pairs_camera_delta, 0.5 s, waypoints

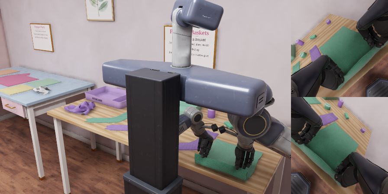R 420 312 1202, -13 98 18, 45 -10 89, 0, tips 15 33 124, 21 48 125, 4 46 125, -12 47 122, -28 49 109. L 292 283 1295, -8 99 14, -73 4 -69, 0, tips 14 -34 124, 19 -48 125, 3 -47 124, -12 -47 122, -27 -49 109. Base. Camera 751, -2 -95 -32

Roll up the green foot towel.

R: position x=+15 y=+5 z=+21 rotation rx=-5.5 ry=-1.2 rz=+4.0 thumb thumb_x=+3 thumb_y=+23 thumb_z=-8 index index_x=-1 index_y=-13 index_z=-5 middle middle_x=+0 middle_y=-6 middle_z=-3 ring ring_x=+0 ring_y=+0 ring_z=+0 | L: position x=+14 y=+5 z=+21 rotation rx=-5.4 ry=-1.2 rz=+3.9 thumb thumb_x=+3 thumb_y=-21 thumb_z=-8 index index_x=+0 index_y=+14 index_z=-6 middle middle_x=+2 middle_y=+3 middle_z=-2 ring ring_x=+0 ring_y=+0 ring_z=+0 little little_x=+0 little_y=+0 little_z=+0 | base forward=+0 left=+0 turn_left=+0.0
